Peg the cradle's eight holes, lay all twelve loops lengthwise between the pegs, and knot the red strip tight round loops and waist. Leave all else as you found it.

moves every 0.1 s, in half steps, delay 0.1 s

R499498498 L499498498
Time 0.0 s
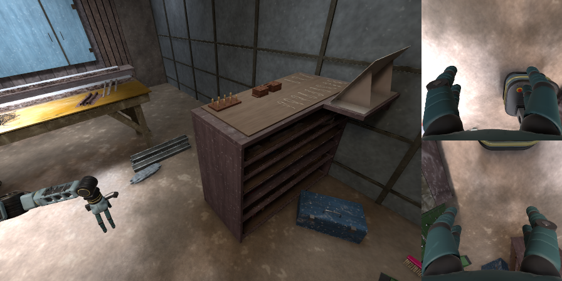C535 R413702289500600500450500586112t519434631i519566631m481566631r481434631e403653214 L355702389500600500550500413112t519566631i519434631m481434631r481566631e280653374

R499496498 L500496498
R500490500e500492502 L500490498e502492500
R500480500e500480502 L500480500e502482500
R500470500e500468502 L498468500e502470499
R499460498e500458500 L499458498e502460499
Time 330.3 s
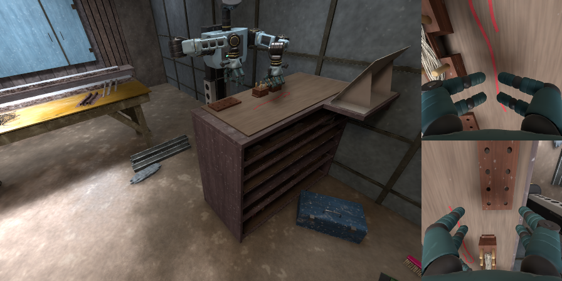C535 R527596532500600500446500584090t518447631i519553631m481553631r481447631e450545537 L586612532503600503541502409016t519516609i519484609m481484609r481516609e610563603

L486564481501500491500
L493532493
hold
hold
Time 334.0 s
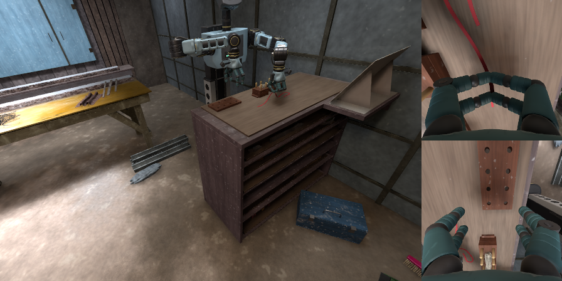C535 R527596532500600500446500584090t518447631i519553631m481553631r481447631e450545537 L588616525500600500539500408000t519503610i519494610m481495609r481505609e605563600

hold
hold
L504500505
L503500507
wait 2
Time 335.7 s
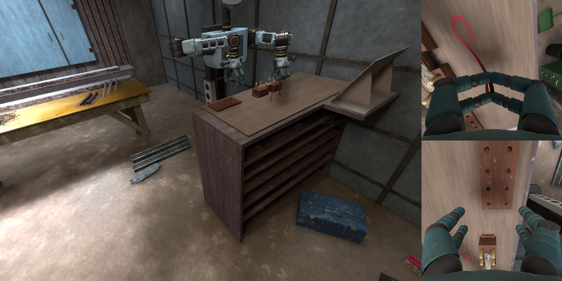C535 R527596533500600500446500584090t518447631i519553631m481553631r481447631e450545537 L595597527506599486524485404000t519503610i519494610m481495609r481505609e616555606

L531392510479524489500
L533394512479524489500
R506498506 L532394513479524489500
R532500520 L532394513479524489500
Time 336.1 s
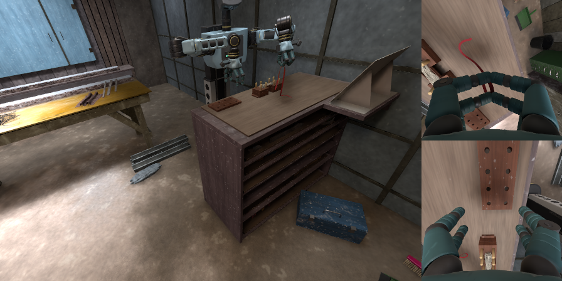C535 R527596532500600500446500584090t518447631i519553631m481553631r481447631e450545537 L600578528510595472509471405000t519503610i519494610m481495609r481505609e622548611

R561502534 L533394512477524488500
R585504545 L533394512477524488500
R595504549 L533400512479522489500
R594504550 L522430510485516493500
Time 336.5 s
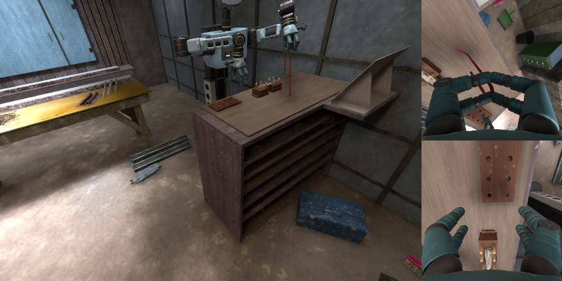C535 R535596537500600500446500584090t518447631i519553631m481553631r481447631e459544534 L606560529511590458492458409000t519503610i519494610m481495609r481505609e626541617

R593504552 L510464506
R591504551e599486497
R592506549
R590508548
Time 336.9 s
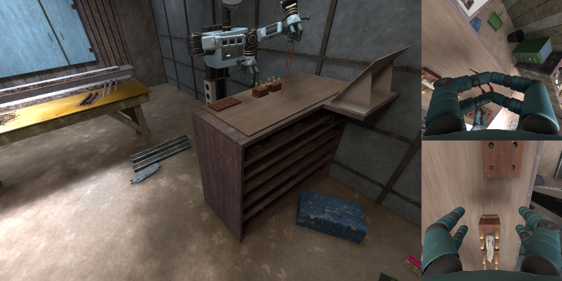C535 R552597545499600500446500584090t518447631i519553631m481553631r481447631e477542532 L609551530511587451484453413000t519503610i519494610m481495609r481505609e628538619

R589512550
R588522551
R584532554
R558528539
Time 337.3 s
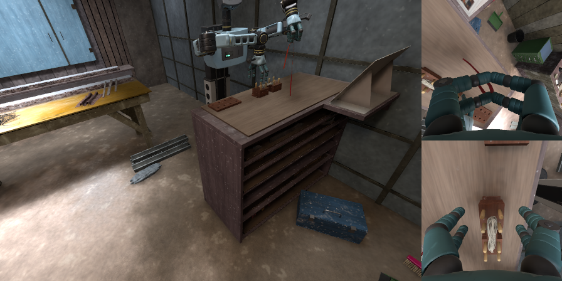C535 R567599553499600500446500584090t518447631i519553631m481553631r481447631e494541534 L609551530511587451485453413000t519503610i519494610m481495609r481505609e628538619

R529514521
hold
hold
hold
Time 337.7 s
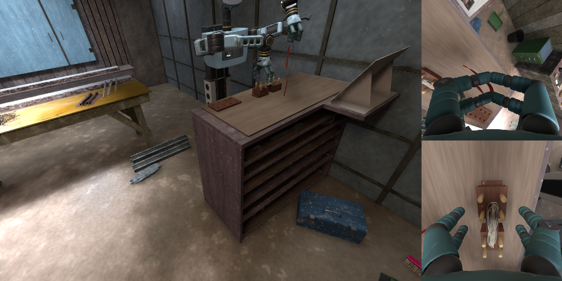C535 R575603558499600500446500584090t518447631i519553631m481553631r481447631e502543536 L609551530511587451485453413000t519503610i519494610m481495609r481505609e628538619

hold
hold
L497498501
R499498502
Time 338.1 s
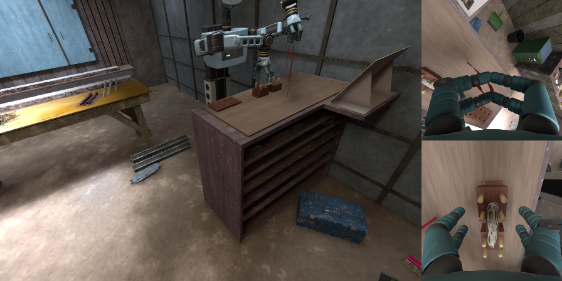C535 R575603558500600500446500584090t518447631i519553631m481553631r481447631e502543536 L609551530511587451485453413000t519503610i519494610m481495609r481505609e628538619

hold
hold
hold
R499500502
